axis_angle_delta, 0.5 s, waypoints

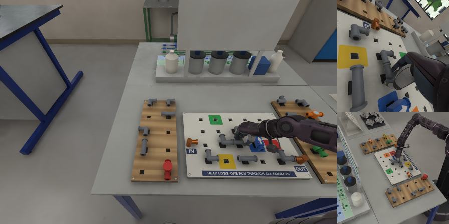R 375 -390 31, -1 -2 -100, 87 49 -2, 13, tips 12 20 104, 13 55 105, 5 37 60, -8 34 53, -18 33 48. Base. Head -15 47. Camera 127 -24 568, 66 -17 -74, -25 -97 0

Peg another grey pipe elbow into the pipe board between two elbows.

position: 0.0 0.0 0.6; gripper: 2.4; thumb: 0.0 -1.0 0.0; index: 0.0 1.1 0.0; middle: 0.0 0.0 0.1; ring: 0.0 0.0 0.0; little: 0.0 0.0 0.0
base: 0.0 0.0 0.0
